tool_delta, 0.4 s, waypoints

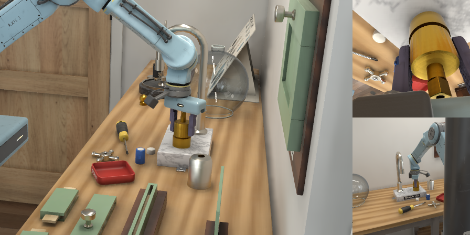R 27 488 1390, 0 100 0, 84 0 -55, 44. Base. Camera 1415, 2 32 95, 100 -6 0

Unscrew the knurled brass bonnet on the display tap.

R485508499500500401490 B500500500
